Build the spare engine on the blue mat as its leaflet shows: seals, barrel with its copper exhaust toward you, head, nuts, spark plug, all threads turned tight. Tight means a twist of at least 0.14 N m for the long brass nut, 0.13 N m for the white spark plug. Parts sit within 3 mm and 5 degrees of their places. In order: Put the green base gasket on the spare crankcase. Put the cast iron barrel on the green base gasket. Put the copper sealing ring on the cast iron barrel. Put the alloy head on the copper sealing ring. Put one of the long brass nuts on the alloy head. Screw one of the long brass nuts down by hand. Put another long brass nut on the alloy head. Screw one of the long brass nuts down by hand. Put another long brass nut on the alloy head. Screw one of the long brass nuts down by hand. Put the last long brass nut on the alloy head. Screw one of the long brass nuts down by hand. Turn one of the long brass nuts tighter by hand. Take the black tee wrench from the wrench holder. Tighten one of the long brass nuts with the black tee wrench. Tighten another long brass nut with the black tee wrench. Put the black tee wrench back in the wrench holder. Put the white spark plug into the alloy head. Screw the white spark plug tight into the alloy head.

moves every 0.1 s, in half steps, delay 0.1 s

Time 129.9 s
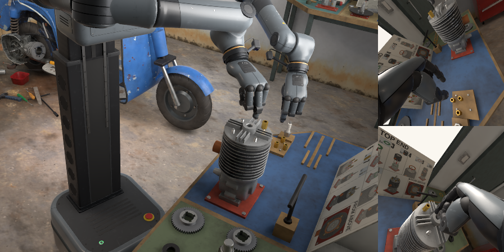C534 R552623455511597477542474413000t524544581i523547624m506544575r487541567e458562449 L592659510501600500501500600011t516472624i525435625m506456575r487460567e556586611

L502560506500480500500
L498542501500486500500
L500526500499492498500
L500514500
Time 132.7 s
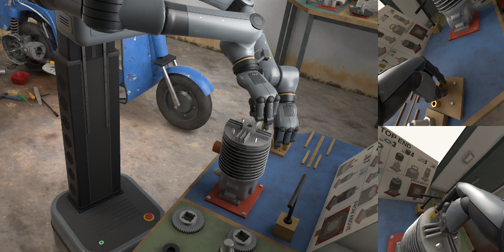C534 R557628453512597477542474413000t524544581i524552625m506544575r487541567e461564452 L592683511500600500486500599000t516466623i524443625m506456572r487460564e553599608

R498490544 Lm500500497r500500497
R524494535i500495498 Lm500500497r500500497
R546500518i499494498e528518527
R546504495i500495498 L506502505m500500497r500500497
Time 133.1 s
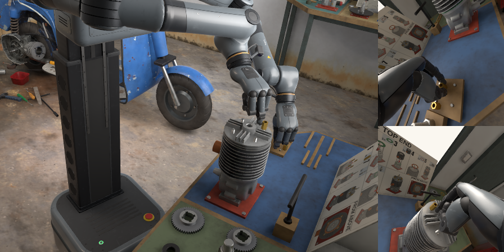C534 R558627458512597477542474413000t524544581i523547624m506544575r487541567e464565455 L591683510500600500486500599000t516466623i524443625m506456569r487460561e554599607

R522508469i500499500
R493502460
R469498468i500501500 L494496495m500500497r500499498
R462496493i500501500 L495494496
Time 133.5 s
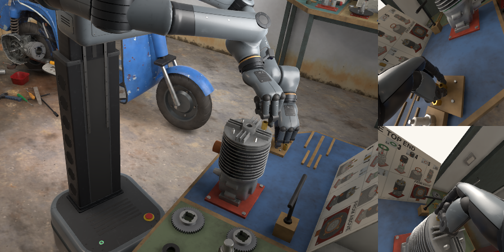C534 R561628453511597477542474413000t524544581i524548624m506544575r487541567e463566453 L593683511500600500486500599000t516466623i524443625m506456566r487460558e553599608

R469496518i500498499 L499492498
R483494538i500499500 Lt503489497m500499499r500498499
R502492546 L502498503
R524496529
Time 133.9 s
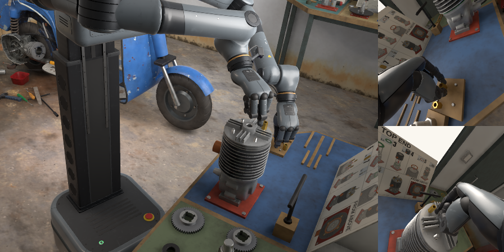C534 R555628457512597477542474413000t524544581i523547624m506544575r487541567e462564452 L592682511500600500486500599000t516466623i524443625m506455563r486458556e554599608

R538504507i500499500
R530508480
R514506462
R492502463
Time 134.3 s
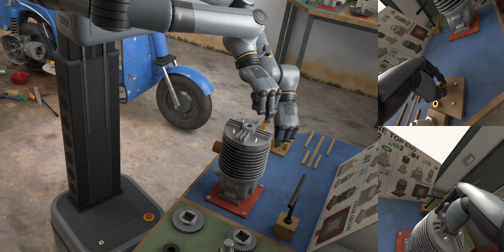C534 R562628456511597477542474413000t524544581i523547624m506544575r487541567e465566456 L592682511500600500486500599000t516466623i524443625m506455563r486457556e554599608

R474500475
R466498495
R469498518
R480492537i500497499
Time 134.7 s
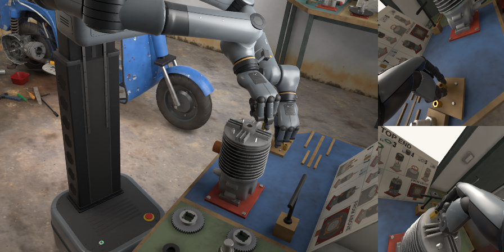C534 R557628453512597477542474413000t524544581i524551625m506544575r487541567e461565452 L592682511500600500486500599000t516466623i524443625m506455563r486457556e554599608

R496490545
R524496535 L500500503
R543504510i500498499
R534508482i500499500 L501502502
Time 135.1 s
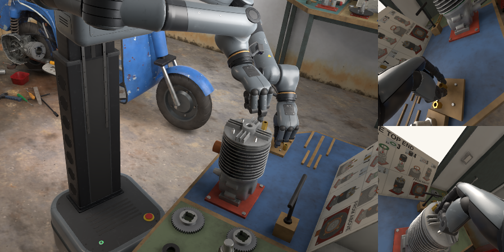C534 R559628459511597477542474413000t524544581i524548624m506544575r487541567e465565456 L592682511500600500486500599000t516466623i524443625m506455563r486457556e554599608

R513506460i500499500 L500500497
R488502461i500501500 L498498497
R471498474
R469498498e479498478
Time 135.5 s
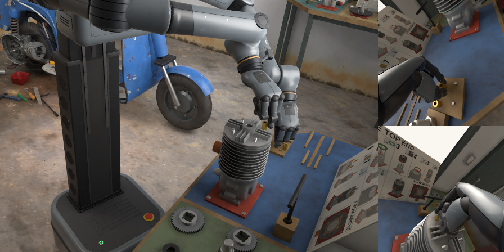C534 R561629452511597477542474413000t524544581i524549624m506544575r487541567e463565453 L592682511500600500486500599000t516466623i524443625m506455563r486457556e554599608

R473498520i500498499e488502487 Lt504489497
R483494538
R499490546
R524494532
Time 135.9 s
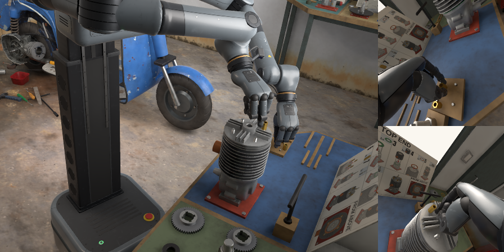C534 R555628456511597477542474413000t524544581i524548624m506544575r487541567e462565452 L592682511500600500486500599001t516466623i524443625m506455563r486457556e554599608

R540504507
R533508480
R513504460
R490500463
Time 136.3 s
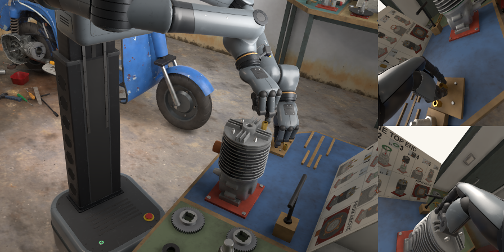C534 R562629457511597477542474413000t523543581i523547624m506544575r487541567e465566456 L592682511500600500486500599001t516466623i524443625m506455563r486457556e553599608

R474500475
R467500500
R470498520i500499500
R482492539
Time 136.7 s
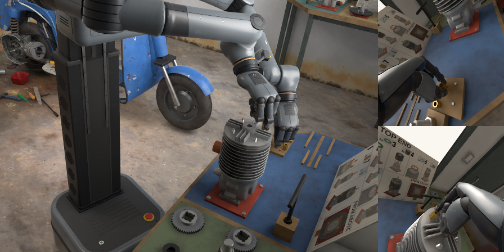C534 R558629452512597477542474413000t524544581i524549624m506544575r487541567e461565452 L592682511500600500486500599001t516466623i524443625m506455563r486457556e554599608

R496490548
R521496534i500498499
R541504512 L502502503
R534508482
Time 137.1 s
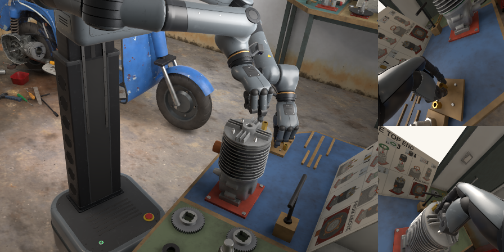C534 R559628459512597476542474413000t524544581i523547624m506544575r487541567e465565456 L592682511500600500486500599001t516466623i524443625m506455563r486457556e554599608

R513506460i500501500 L500500497
R488502461
R472498476
R468498497
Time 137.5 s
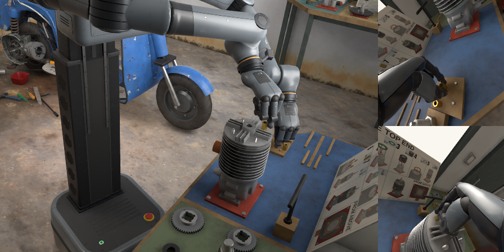C534 R561629453511597477542474413000t523544581i524548624m506544575r487541567e463565453 L592682511500600500486500599001t516466623i524443625m506455563r486457556e554599608

R468498517
R470494520i500499500
R472488513e484498485
R484490505i500499500e490502490
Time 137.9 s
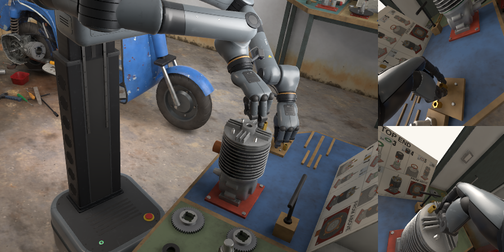C534 R554628454512597477542474413000t524544581i524548624m506544575r487541567e459564450 L592682511500600500486500599001t516466623i524443625m506455563r486457556e554599608

Re499498498
hold
hold
R509496518
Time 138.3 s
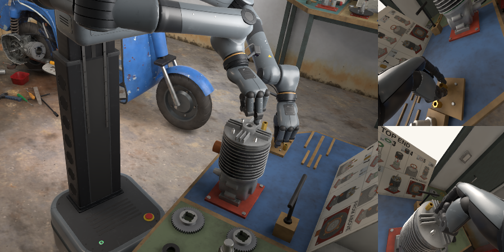C534 R553627455511597477542474413000t524544581i524548624m506544575r487541567e459564450 L592682511500600500486500599001t516466623i524443625m506455563r486457556e554599608

R521494534
R535502526
R542510506
R533512480
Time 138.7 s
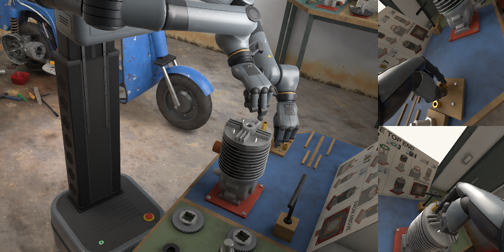C534 R559627459511597477542474413000t524544581i524547624m506544575r487541567e465565456 L592682511500600500486500599001t516466623i524443625m506455563r486457556e554599608

R514506462
R491502462500500500500
R472498473
R466498495
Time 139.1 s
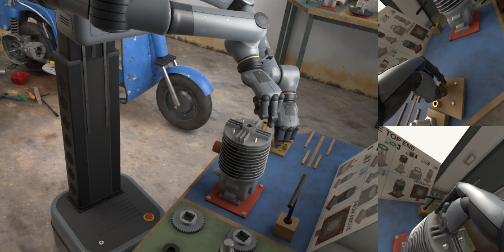C534 R561629453511597477542474413000t524544581i524549625m506544575r487541567e463565453 L592682511500600500486500599001t516466623i524443625m506455563r486457556e554599608

R469498518
R482494536
R501490544
R524496529i500498499
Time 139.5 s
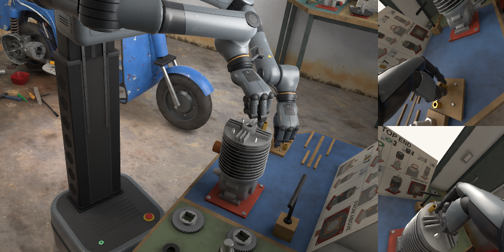C534 R555628457511597476542474413000t524544581i524548624m506544575r487541567e462564453 L592682511500600500486500599000t517465623i524444625m506455563r486457556e554599608

R539504506
R530508480
R511506462
R490502463i500501501e483508480
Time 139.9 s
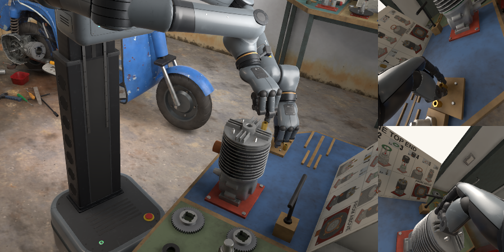C534 R562629457511597477542474413000t524544581i523546623m506544575r487541567e465566456 L592682511500600500486500599000t517466623i524443625m506455563r486457556e554599608

R474498475i500503501
R466498491
R466498515i500499500 L496498498
R478492534i500496499
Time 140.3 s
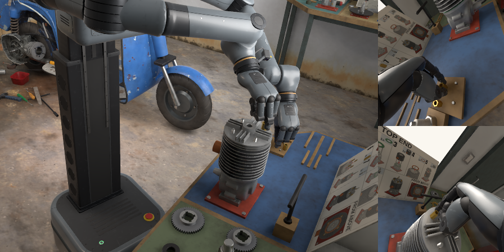C534 R557629453511597477542474413000t524544581i524552625m506544575r487541567e461565452 L592682511500600500486500599000t517465623i524444625m506455563r486457556e554599608

R500488543 L500498503
R526496531i500496499
R544504512i500495498
R534508482i500498499 L502502503
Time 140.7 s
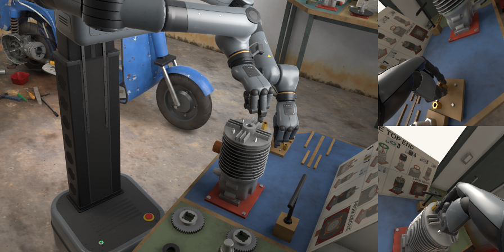C534 R559628459511597477542474413000t524544581i524548624m506544575r487541567e465566456 L592682511500600500486500599000t517465623i524443625m506455563r486457556e554599608

R514504462i500499500
R488500461 L498498497
R471498474i500501500
R466498495i500498499
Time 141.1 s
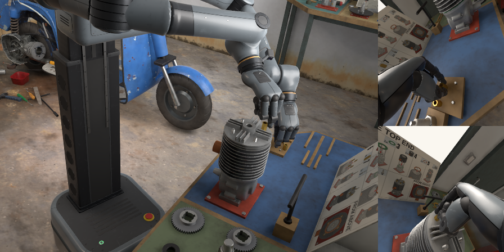C534 R561628453511597477542474413000t524544581i524549625m506544575r487541567e463566453 L592682511500600500486500599000t517466623i524443625m506455563r486457556e553599608

R469498518i500498499
R482494536i500499500
R498490544
R522494533
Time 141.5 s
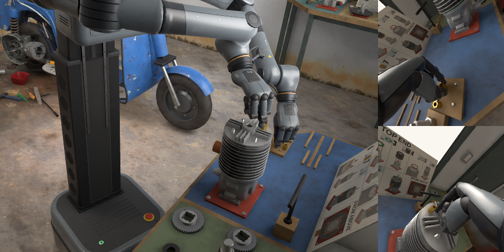C534 R555628456511597476542474413000t524544581i524551625m506544575r487541567e462564453 L592682511500600500486500599000t517466623i524443625m506455563r486457556e554599608

R541504512i500495498
R535508484i500497499
R514506462
R488502461
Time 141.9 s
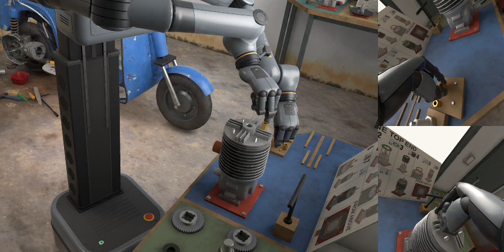C534 R562628457510597476542474413000t524544581i523547624m506544575r487541567e465566456 L592682511500600500486500599000t517466623i524443625m506455563r486457556e553599608

R472498473
R466498495
R470498517i500497499e484500485
R483498518
